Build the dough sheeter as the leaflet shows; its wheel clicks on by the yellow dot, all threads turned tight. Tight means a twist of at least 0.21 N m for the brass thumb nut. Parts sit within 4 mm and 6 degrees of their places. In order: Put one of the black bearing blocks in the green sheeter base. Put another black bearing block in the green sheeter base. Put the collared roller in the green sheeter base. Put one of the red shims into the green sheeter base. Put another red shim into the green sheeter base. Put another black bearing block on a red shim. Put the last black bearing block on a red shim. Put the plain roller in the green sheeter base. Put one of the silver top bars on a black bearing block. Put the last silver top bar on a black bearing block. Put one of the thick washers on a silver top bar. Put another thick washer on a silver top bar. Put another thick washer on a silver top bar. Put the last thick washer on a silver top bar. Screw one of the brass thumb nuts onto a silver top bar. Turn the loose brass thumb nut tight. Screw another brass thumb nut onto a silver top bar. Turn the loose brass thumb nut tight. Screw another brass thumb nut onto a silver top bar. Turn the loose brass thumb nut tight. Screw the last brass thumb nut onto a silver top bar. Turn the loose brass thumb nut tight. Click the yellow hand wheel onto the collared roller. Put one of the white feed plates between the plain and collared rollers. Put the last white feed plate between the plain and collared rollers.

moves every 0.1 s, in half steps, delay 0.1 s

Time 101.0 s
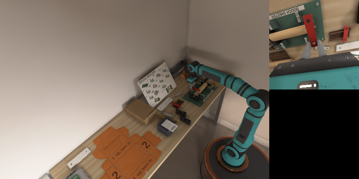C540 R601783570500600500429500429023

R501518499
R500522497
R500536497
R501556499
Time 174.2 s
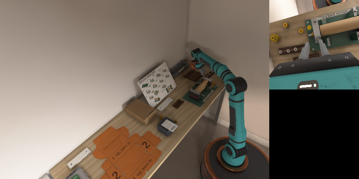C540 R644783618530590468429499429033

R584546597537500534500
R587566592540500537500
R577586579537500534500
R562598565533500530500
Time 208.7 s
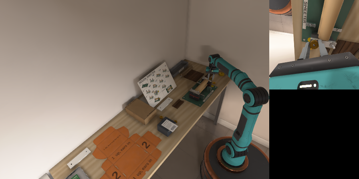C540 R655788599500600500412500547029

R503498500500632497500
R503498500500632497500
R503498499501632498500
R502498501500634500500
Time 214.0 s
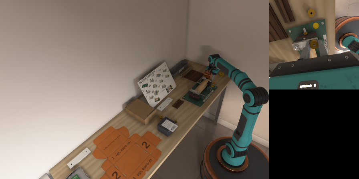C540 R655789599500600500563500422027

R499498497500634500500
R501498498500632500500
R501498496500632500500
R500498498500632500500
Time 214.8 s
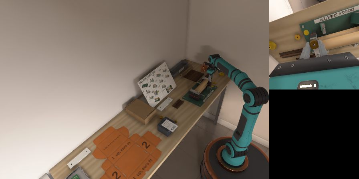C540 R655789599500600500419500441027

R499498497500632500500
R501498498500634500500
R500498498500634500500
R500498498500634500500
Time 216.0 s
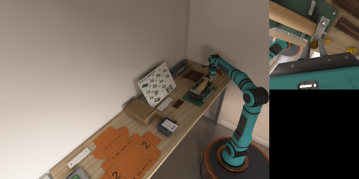C540 R655789599500600500523500597027

R501498497500614500500
R501498497500586500510
R500498497500524500506
R500498497500452500500
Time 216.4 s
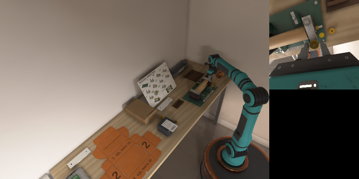C540 R655789599500600500577500564036

R503496497500398500500
R503496497500374500500
R501496497500368500500
R501498497500366500500
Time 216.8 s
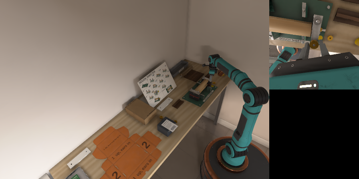C540 R655789599500600500530500595033

R500498498500366500500
R502498498500368500500
R501496496500368500500
R502496496502368501500
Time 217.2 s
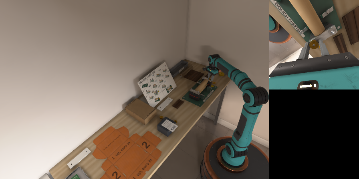C540 R655789599500600500451501587033

R501496496502366501500
R500498497501366501500
R501498497500366500500
R501498497500368500500
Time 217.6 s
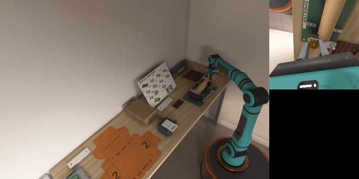C540 R655789599500600500403500525033

R502498498500368500500
R500496498500368502500
R501496498499366502500
R501498498500366500500
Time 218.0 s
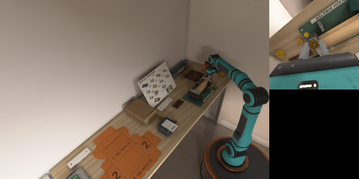C540 R655789599500600500415500447033

R502498497500366500500
R502498496500368500500
R501496497500368500500
R501496498500368500500
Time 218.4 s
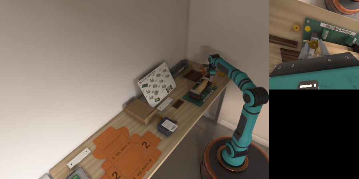C540 R655789599500600500480500402033

R500498498500368500500
R500498498500368500500
R501498498500366500500
R502496497500366500500
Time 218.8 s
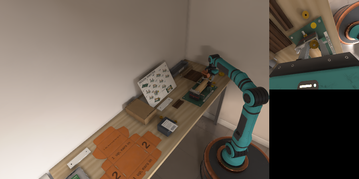C540 R655789599500600500557500418033

R503496497500376500500
R500498497500402500500
R501498497500434500500
R501498497500466500500
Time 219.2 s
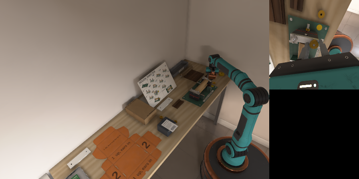C540 R655789599500600500597500474033

hold
hold
hold
R500498498500546500491
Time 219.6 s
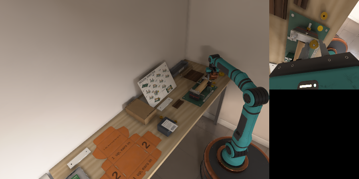C540 R655789599500600500599500484033

R500498498500590500500
R500498498500624500500
R501498497500632500500
R501498497500634500500
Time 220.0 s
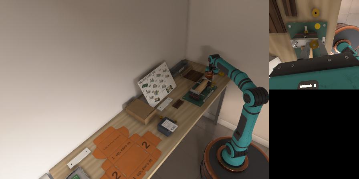C540 R655789599500600500577500437029

R500498497500634500494
R501498498500634500500
R501498496500632500500
R501498496500632500500
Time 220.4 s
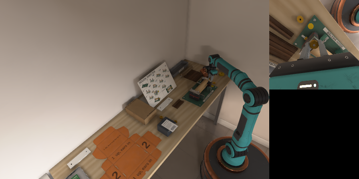C540 R655789599500600500507500400028

R502498498500632500500
R501498498500634500500
R501498497500634500500
R500498497500634500500
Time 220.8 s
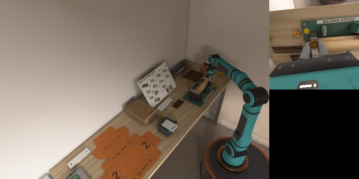C540 R655789599500600500433500426028

R500498497500632500500
R502498497500632500500
R501498496500632500500
R500498496500634500500
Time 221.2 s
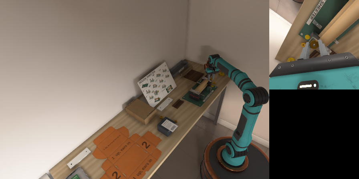C540 R655789599500600500400500498028

R500498496500634500500
R501498498500634500500
R501498497500632500500
R500498497500632500500
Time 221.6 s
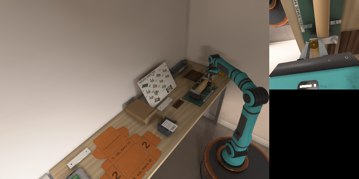C540 R655789599500600500430500571028

R500498497500632500500
R499498497500634500500
R501498498500634500500
R500498498500634500500
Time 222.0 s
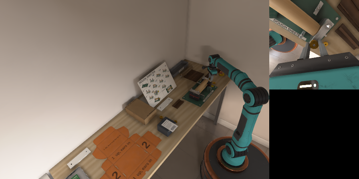C540 R655789599500600500503500600028

R500498498500632500500
R501498497500614500500
R501498497500586500510
R500498497500524500505
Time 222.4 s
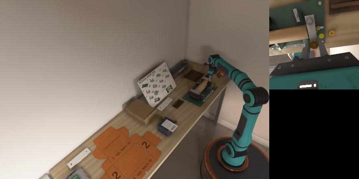C540 R655789599500600500571500571028

R500498497500454500500
R501496498500400500500
R501496499500376500500
R500496497500368500500
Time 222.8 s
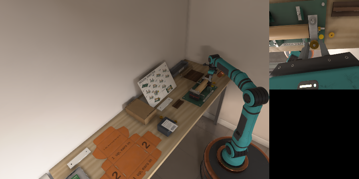C540 R655789599500600500549500587033

R500498496500368500500
R501498496500368500500
R502498498502368500500
R502496498502368500500
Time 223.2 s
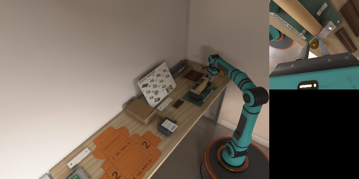C540 R655789599500600500472500596033

R501496498502368501500
R501496496500370500500
R500498497500370500500
R501498497500370500500
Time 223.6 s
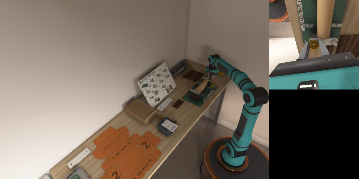C540 R655789599500600500411500546033

R501498497501368502500
R502498498500368502500
R502498496500368500500
R500498498500368500500
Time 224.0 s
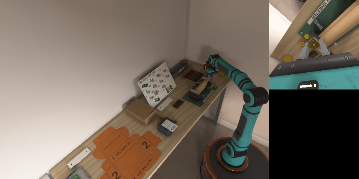C540 R655789599500600500405500468033

R501496498500370500500
R501496498500370500500
R502496496500390500500
R501498497500418500500
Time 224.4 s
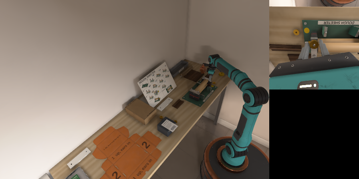C540 R655789599500600500456500410033

R501498497501452502500
hold
hold
hold
